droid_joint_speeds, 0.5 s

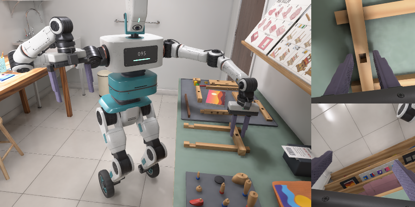R joints 147 88 -109 121 -70 114 -157, 313 -394 1024, 14 3 -99, -26 97 0, 128. L joints 89 26 -100 47 -84 82 -18, 623 271 788, 0 1 -100, -63 -78 -1, 42. Torso joints 272. Base. Camera 1152 -564 1379, -75 49 -44, 54 84 3

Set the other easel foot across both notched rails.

[0.00, 0.00, 0.00, 0.00, 0.00, 0.00, 0.00, 0.00, 0.21, 0.59, 0.00, 0.96, -0.04, 0.10, 0.36, 0.68, 0.000, 0.000, 0.000, 0.000]
